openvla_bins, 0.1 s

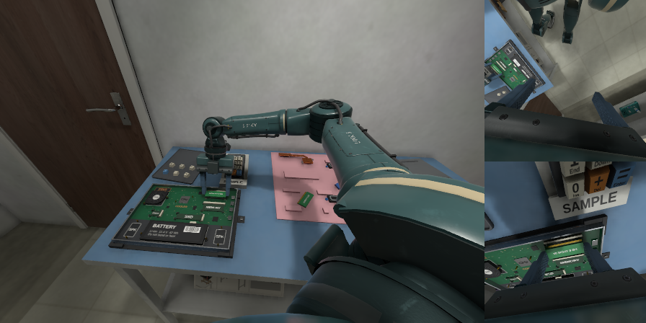R -87 97 573, -4 95 30, 100 6 -6, 68. L -304 23 54, 0 81 58, -77 37 -52, 110. Base. Head -40 36. Camera 451, 0 -81 -58

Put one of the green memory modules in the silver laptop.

128 130 129 128 128 128 134 128 128 128 128 128 128 255 128 128 128 128 128
